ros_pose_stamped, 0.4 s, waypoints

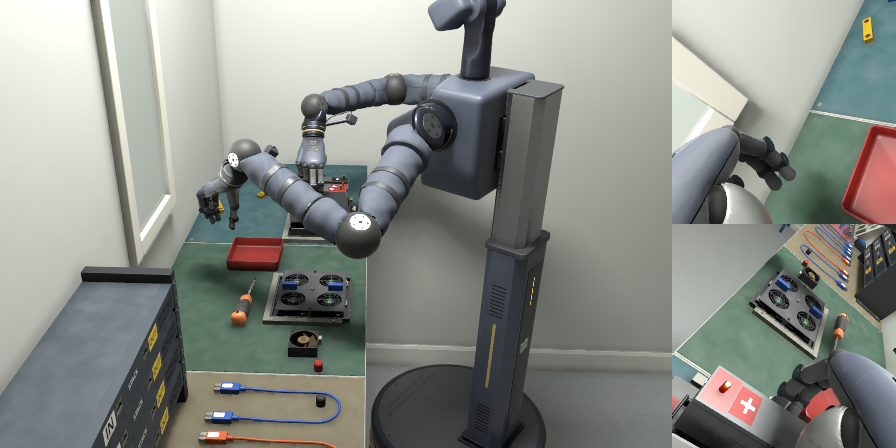R 372 217 132, 0 0 -100, -59 81 0, 28, tips 14 26 124, 23 68 125, 6 68 125, -10 43 56, -22 42 51. L 401 532 149, 0 0 -100, -100 0 0, 42, tips 15 -19 124, 24 -75 126, 6 -75 125, -10 -41 66, -21 -39 59. Base. Camera -726 1514 874, 56 -70 -45, -78 -63 0
right_pose: {position: {x: 0.3719, y: 0.2171, z: 0.1324}, orientation: {x: 0.308, y: -0.951, z: 0.001, w: 0.001}}
right_gripper: {position: 0.0277}
right_thumb: {thumb_x: 0.0143, thumb_y: 0.0256, thumb_z: 0.1242}
right_index: {index_x: 0.0229, index_y: 0.0682, index_z: 0.1251}
right_middle: {middle_x: 0.0060, middle_y: 0.0684, middle_z: 0.1251}
right_ring: {ring_x: -0.0103, ring_y: 0.0428, ring_z: 0.0562}
right_little: {little_x: -0.0219, little_y: 0.0418, little_z: 0.0508}
left_pose: {position: {x: 0.4010, y: 0.5317, z: 0.1493}, orientation: {x: 0.706, y: -0.708, z: 0.001, w: 0.002}}
left_gripper: {position: 0.0418}
left_thumb: {thumb_x: 0.0149, thumb_y: -0.0185, thumb_z: 0.1242}
left_index: {index_x: 0.0238, index_y: -0.0755, index_z: 0.1255}
left_middle: {middle_x: 0.0062, middle_y: -0.0752, middle_z: 0.1249}
left_ring: {ring_x: -0.0103, ring_y: -0.0406, ring_z: 0.0663}
left_little: {little_x: -0.0212, little_y: -0.0393, little_z: 0.0595}
base: {forward: 0.0000, left: 0.0000, turn_left: 0.000}

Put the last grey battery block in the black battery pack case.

right_pose: {position: {x: 0.3691, y: 0.2160, z: 0.1200}, orientation: {x: 0.312, y: -0.950, z: 0.003, w: -0.004}}
right_gripper: {position: 0.0129}
right_thumb: {thumb_x: 0.0187, thumb_y: 0.0616, thumb_z: 0.1092}
right_index: {index_x: 0.0219, index_y: 0.0482, index_z: 0.1191}
right_middle: {middle_x: 0.0054, middle_y: 0.0497, middle_z: 0.1170}
right_ring: {ring_x: -0.0104, ring_y: 0.0431, ring_z: 0.0560}
right_little: {little_x: -0.0214, little_y: 0.0413, little_z: 0.0516}
left_pose: {position: {x: 0.4002, y: 0.5312, z: 0.1500}, orientation: {x: 0.706, y: -0.708, z: 0.001, w: 0.002}}
left_gripper: {position: 0.0421}
left_thumb: {thumb_x: 0.0149, thumb_y: -0.0181, thumb_z: 0.1245}
left_index: {index_x: 0.0237, index_y: -0.0752, index_z: 0.1253}
left_middle: {middle_x: 0.0068, middle_y: -0.0754, middle_z: 0.1248}
left_ring: {ring_x: -0.0103, ring_y: -0.0407, ring_z: 0.0664}
left_little: {little_x: -0.0216, little_y: -0.0394, little_z: 0.0594}
